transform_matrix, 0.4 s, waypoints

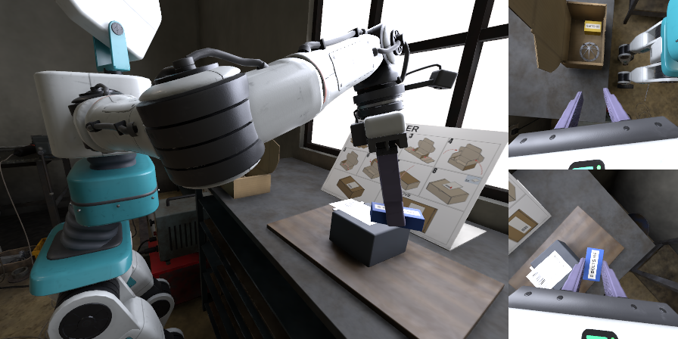R 450 -538 149, 16 -21 -96, -80 -59 0, 38. L 414 266 161, 0 -31 -95, -98 -18 6, 50. Base. Camera 68 -731 324, 48 83 -28, 87 -49 1
right matrix: 0.573 -0.805 0.156 0.450 -0.776 -0.594 -0.212 -0.538 0.263 0.000 -0.965 0.149; gripper: 0.038
left matrix: 0.186 -0.983 -0.001 0.414 -0.934 -0.176 -0.311 0.266 0.306 0.059 -0.950 0.161; gripper: 0.050
base: 0.000 0.000 0.000

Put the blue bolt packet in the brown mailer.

right matrix: 0.796 -0.567 0.212 0.435 -0.549 -0.823 -0.145 -0.390 0.257 -0.001 -0.966 0.146; gripper: 0.036
left matrix: 0.186 -0.983 -0.001 0.413 -0.934 -0.176 -0.312 0.266 0.306 0.059 -0.950 0.161
